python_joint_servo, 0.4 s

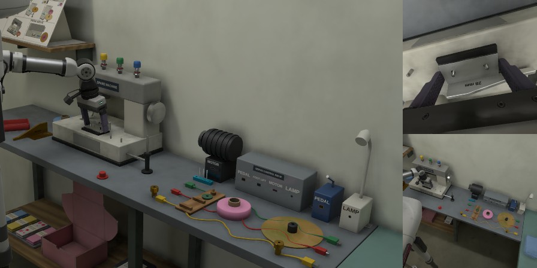R joints -55 93 97 100 94 72 149, 797 39 97, 20 -5 -98, 25 97 0, 94. Torso joints 607. Base. Camera -691 -1049 708, 86 38 -33, 42 -91 5
arm.servo_j([-0.964, 1.623, 1.695, 1.746, 1.648, 1.264, 2.592])
arm.gripper.move(0.094)
torso.move(0.607)
base.move(0.000, 0.000, 0.000)

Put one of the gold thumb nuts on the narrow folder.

arm.servo_j([-0.964, 1.662, 1.663, 1.784, 1.620, 1.300, 2.480])
arm.gripper.move(0.110)
